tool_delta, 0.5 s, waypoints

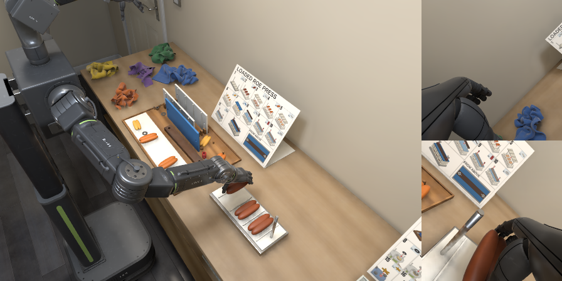R 99 964 716, -1 100 1, 81 0 58, 81, tips 13 -17 99, 17 95 101, 3 94 103, -10 87 102, -24 86 87. L -361 629 1440, 17 98 9, -86 20 -46, 81, tips 13 10 103, 18 -89 104, 3 -90 105, -11 -90 102, -24 -88 86. Base. Camera 1082, 0 71 70, 100 0 0

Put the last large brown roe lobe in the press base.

R498501566500499500500t498504501i501495502m500497501r500500500l500500500 L499501500500500500500 B501500500
